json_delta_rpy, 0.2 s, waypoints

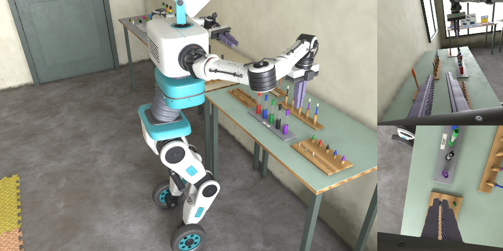R 426 -390 191, 0 -1 -100, 99 16 0, 6. L 448 250 243, 20 -95 -24, -98 -21 0, 26. Base. Camera -386 -1405 890, 26 80 -54, 94 -34 -4

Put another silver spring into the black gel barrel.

{"right": {"position": {"x": -3.1, "y": 62.0, "z": 3.3}, "rotation": {"roll": 0.6, "pitch": 0.2, "yaw": 0.1}}, "left": {"position": {"x": 0.0, "y": 0.1, "z": 0.0}}, "base": {"forward": -0.1, "left": 0.0, "turn_left": 0.0}}
